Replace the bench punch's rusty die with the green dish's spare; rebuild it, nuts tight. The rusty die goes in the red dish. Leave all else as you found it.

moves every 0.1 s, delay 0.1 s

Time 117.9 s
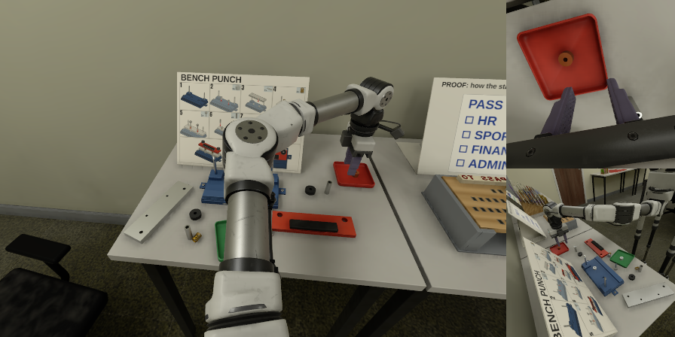C540 R570615386501600501491501400042e499560335 E505540

R448492467
R448494467
R448494467
R447496467
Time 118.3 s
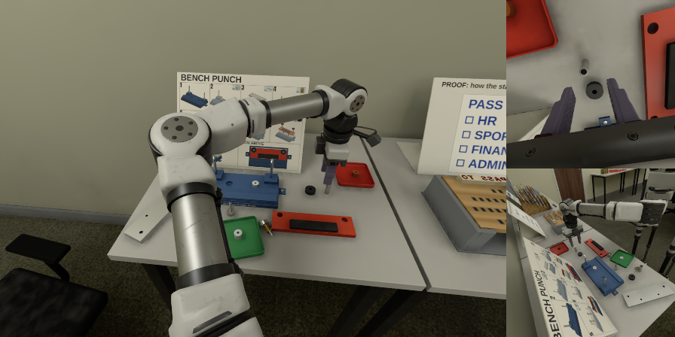C540 R548611372501600501491501400042e473554328 E505540

R447496467e449490468
R448497467
R448498467
R447498468
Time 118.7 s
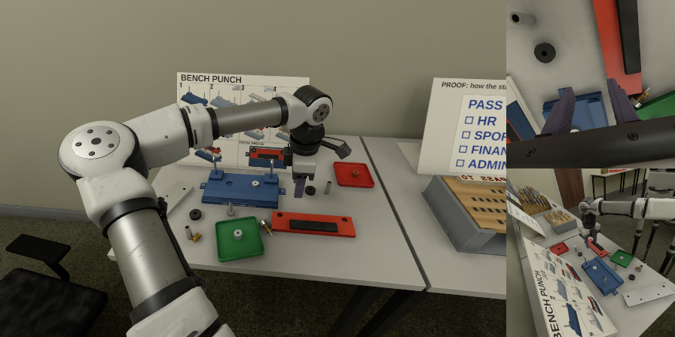C540 R527610358501600501491501400042e451551315 E505540

R447498468
R448499467
R449499468
R456500473
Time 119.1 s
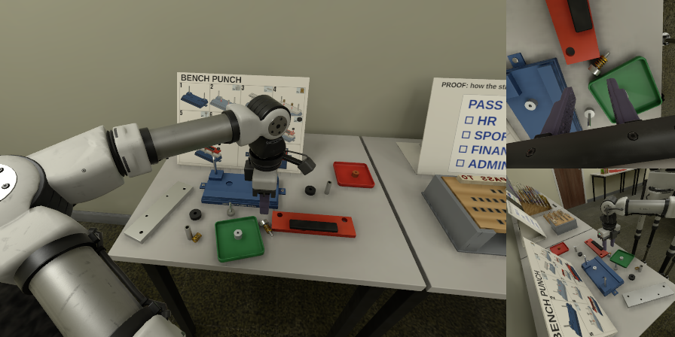C540 R505609344501600501491501400042e433551295 E505540

R466500479
R478500486
R487500491
R494500496
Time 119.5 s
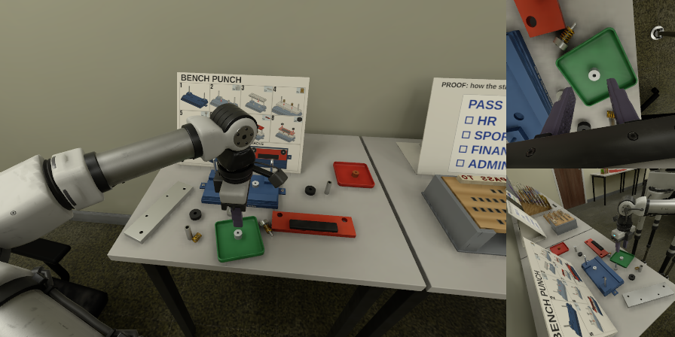C540 R492609336501600500491500400042e423553279 E505540

hold
hold
R499513501500499501494
R499527501
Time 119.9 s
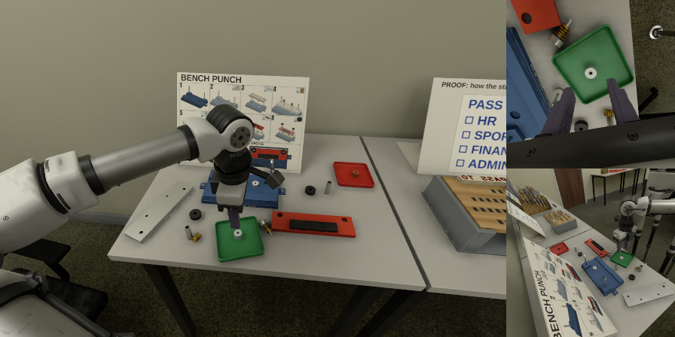C540 R491609336501600500491500400042e422554278 E505540

R500534501
R500533500
R500525500
R500515500
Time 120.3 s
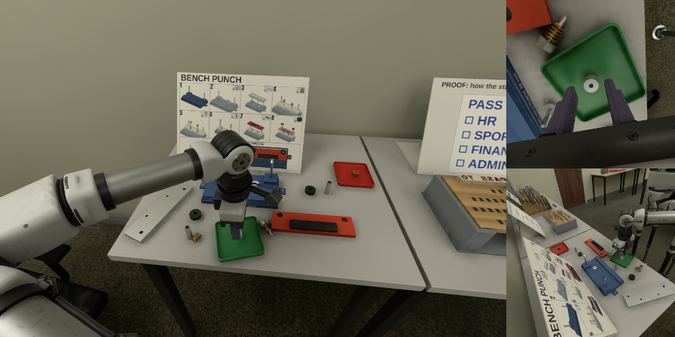C540 R491623336500600500491500400036e422559279 E505540

R500506500
R500502500
hold
R500500500500500500474
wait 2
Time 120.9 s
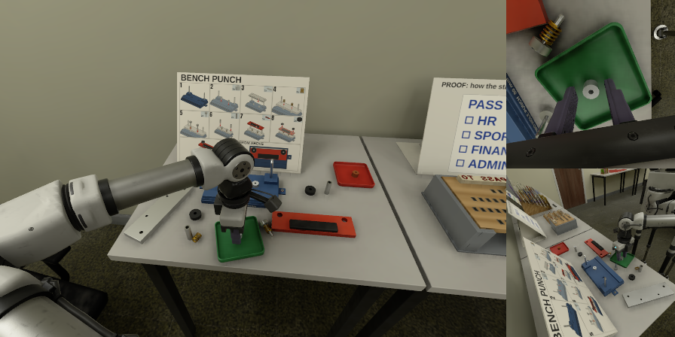C540 R491626336500600500491500400036e421561280 E505540

hold
hold
hold
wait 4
R500489500
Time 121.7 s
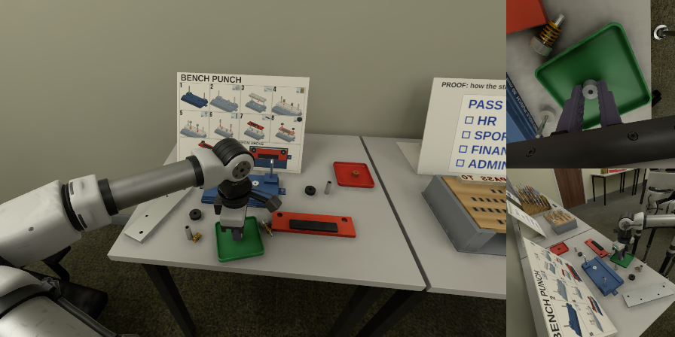C540 R491626336500600500491500400018e421561280 E505540

R500479502
R498474510500503500500
R496475520500506500500
R493481536500510500500
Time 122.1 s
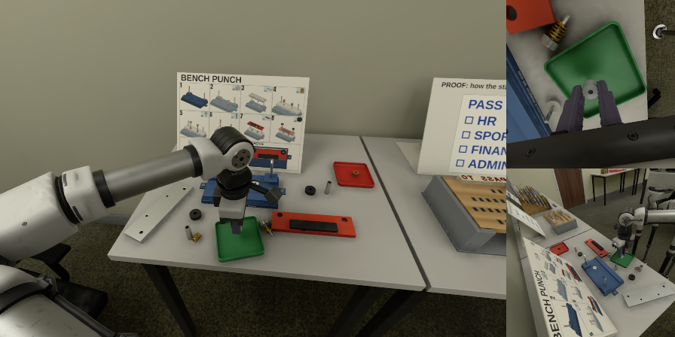C540 R491619338500600500490500401018e422558280 E505540

R490489550500513500500
R489497557500514500500
R488502557501514501500
R488507555501514501500
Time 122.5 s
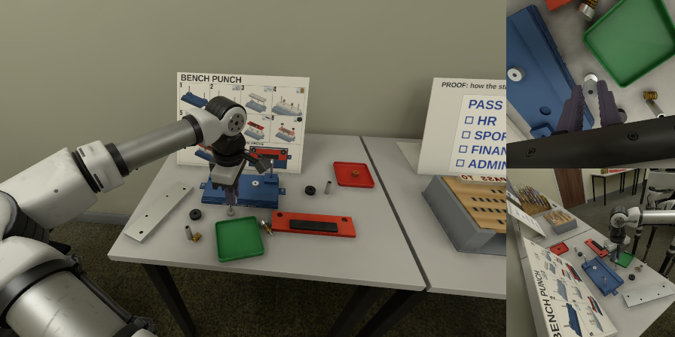C540 R487613356501600499473499404018e427558290 E505540

R489511551501513501500
R492513538501509500500
R495513524501505500500
R498511511
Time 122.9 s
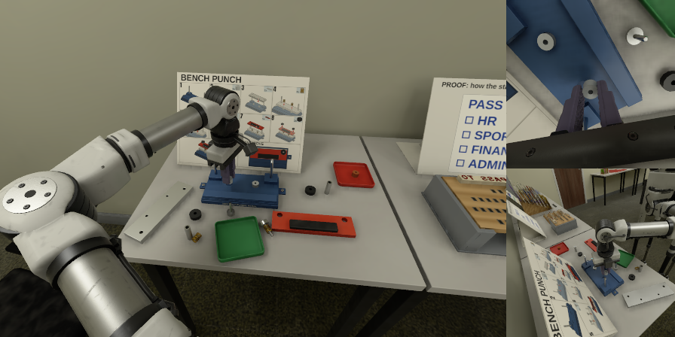C540 R482617377500600499457499410018e434563302 E505540

R499509503
R500505500
hold
R500500500
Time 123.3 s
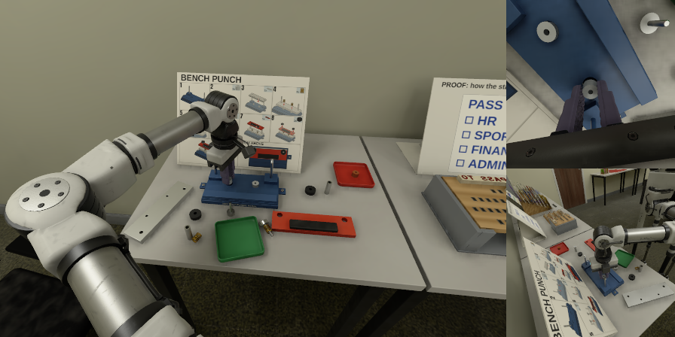C540 R482621379500600500455500411018e434565303 E505540

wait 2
R500501500
R500503500
R500504500
R500503500500498500500
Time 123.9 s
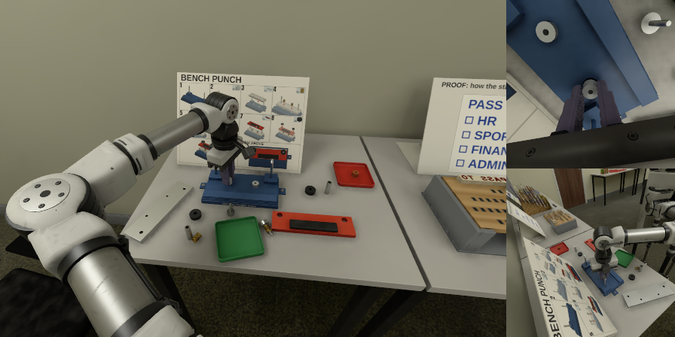C540 R482621379500600500455500411018e434565303 E505540

R500502500500486500500
R500501500500474500500
R500502500500467500500
R500502500500465500500
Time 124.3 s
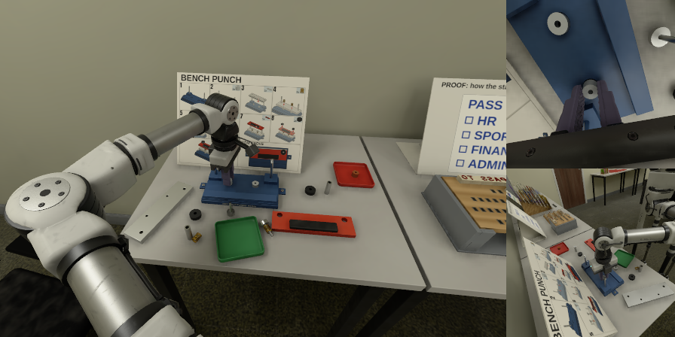C540 R482622380500600500479500402018e434565303 E505540

R500502499500465500500
R500502500500468500500
R500501500499480500500
R500501500499492500500
